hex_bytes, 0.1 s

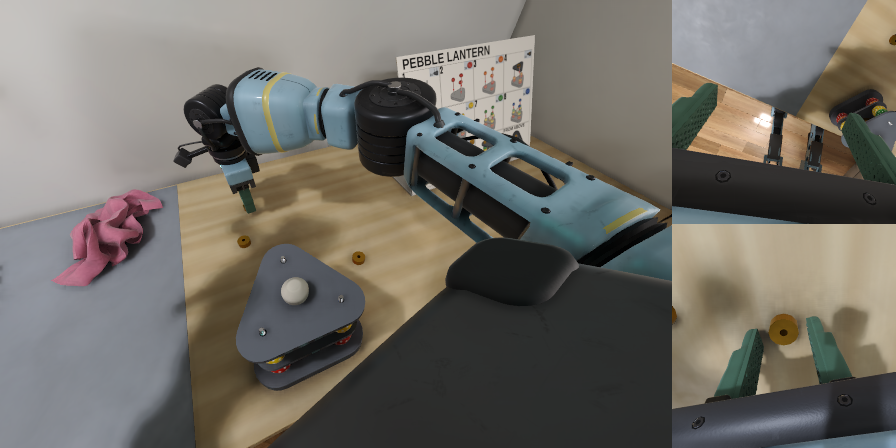R -205 408 437, 1 100 0, -47 0 88, 39. L -375 44 101, 0 100 0, 79 0 62, 110. Base. Head -38 48. Camera 431, 0 75 67, 100 0 0

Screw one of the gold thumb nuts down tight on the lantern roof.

8007FD814800800800A45800800800800800800000800800800800800
